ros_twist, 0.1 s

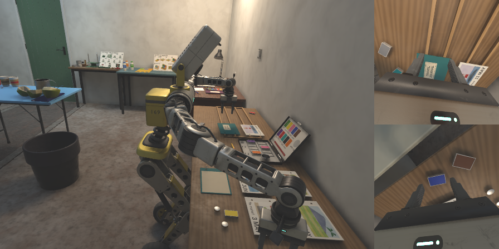R 390 -652 46, 0 0 -100, -96 28 0, 65. L 337 402 97, 1 0 -100, 100 4 1, 60. Base. Camera 164 -1102 596, -7 92 -38, 100 9 4

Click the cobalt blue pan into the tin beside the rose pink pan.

right_twist: {linear: {x: 0.008, y: 0.006, z: -0.011}, angular: {x: 0.00, y: 0.00, z: 0.00}}
right_gripper: {position: 0.065}
left_twist: {linear: {x: 0.000, y: 0.000, z: 0.000}, angular: {x: 0.00, y: 0.00, z: 0.00}}
left_gripper: {position: 0.060}
cmd_vel: {linear: {x: 0.000, y: 0.000}, angular: {z: 0.00}}
